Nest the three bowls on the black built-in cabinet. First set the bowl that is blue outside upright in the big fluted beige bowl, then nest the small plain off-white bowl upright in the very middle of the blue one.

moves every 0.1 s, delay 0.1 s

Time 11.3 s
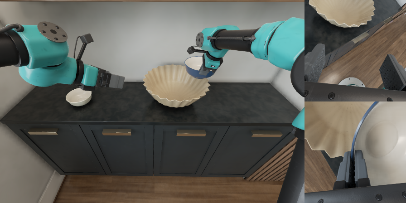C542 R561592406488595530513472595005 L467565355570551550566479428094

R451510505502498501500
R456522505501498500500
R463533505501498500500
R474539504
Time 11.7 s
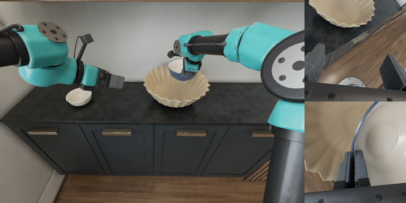C542 R540599409486595530510472595005 L467565355570551550566479428094

R484537502501499500500
R491529501
R496517500
R499506500
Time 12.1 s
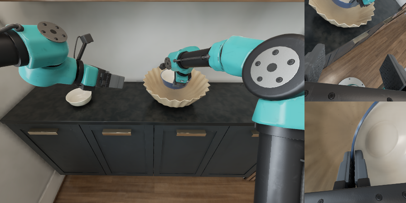C542 R533614409486595529509472596005 L467565355570551550566479428094

R501499500502500500500
hold
R500498500502500500500
hold
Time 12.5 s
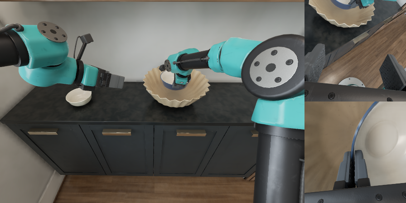C542 R533615409486594530509471595005 L467565355570551550566479428094

hold
R501507501
R502518501
R502531501500500500500
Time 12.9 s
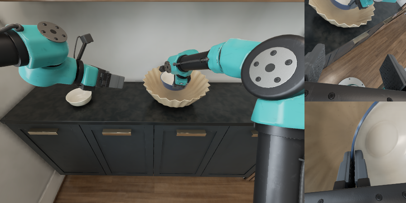C542 R533618410486594530509471595005 L467565355570551550566479428094

R501538501500500501500
R500537500
R501527500501500500500
R500519500
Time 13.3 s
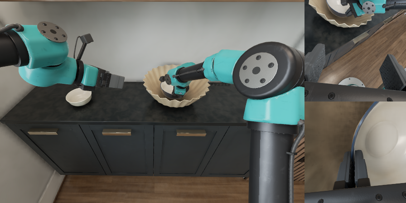C542 R534633410485595529509472596005 L467565355570551550566479428094

R500511501
R500505500
hold
hold
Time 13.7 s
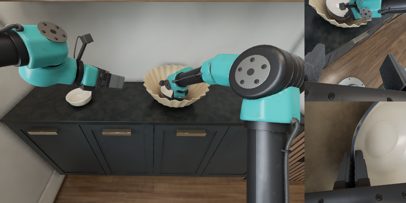C542 R534638410485595529509472596005 L467565355570551550566479428094

hold
hold
hold
R500498501
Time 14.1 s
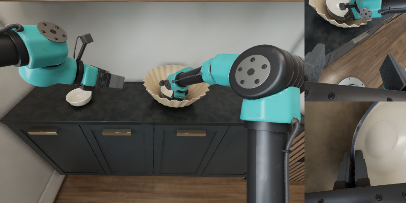C542 R534638410485595529509472596005 L467565355570551550566479428094

hold
hold
hold
R501500501500500500512
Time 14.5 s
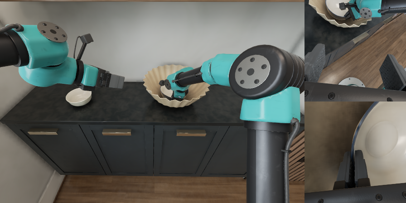C542 R534638410485595529509472596005 L467565355570551550566479428094

hold
hold
hold
R500497499 L496502502
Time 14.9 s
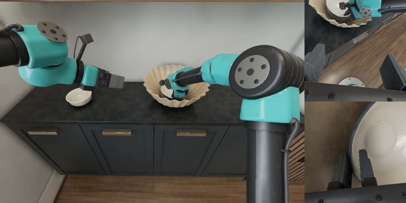C542 R534638410485595529509473596017 L467565355570551550566479428094

R501492497 L490507507500500501500
R502486495 L480513513500500504500
R503480494 L470520520500500509500
R503470493 L463524524499500513500
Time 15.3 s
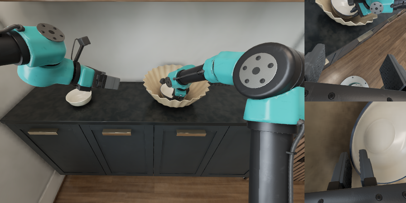C542 R535633409485595529509472596017 L461569359568554550567482428094

R504459492 L459527526499500516500
R507451490500501499540 L457528527499500517500
R511450487500503498540 L458528527498500517500
R518455481500505498540 L457528527498501518460
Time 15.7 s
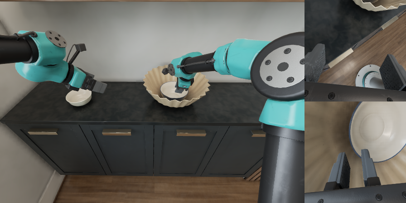C542 R537615405486595529510472595027 L443581371554569548569497428094

R527464474500506497540 L456528527498501518460
R535475469500507497540 L457527527497501518460
R538484466500507497540 L458527527497502518460
R541489464500507496535 L458528528497502518460
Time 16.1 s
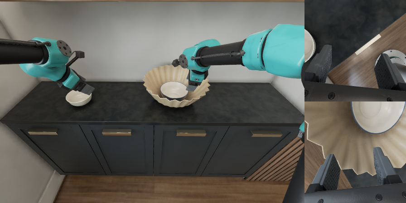C542 R550600392493595531518471594063 L424593383535583544566512426070

R541491464500507496500 L458528527496502518500
R542491464500507497500 L460531527496502518500
R541491463500507497500 L463535526496502517500
R541491464501507496500 L470539525495502516500
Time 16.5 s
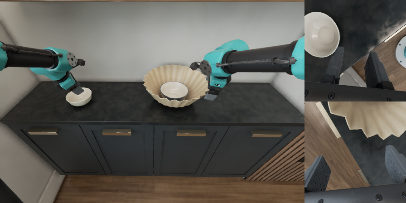C542 R568596376501595532526469591094 L407606394514591538559524422035

R538492467501506497500 L478541523496502514500
R533493472500505498500 L486538519497502510500
R523495479 L493528512499501505500
R513497488500501499500 L498517507
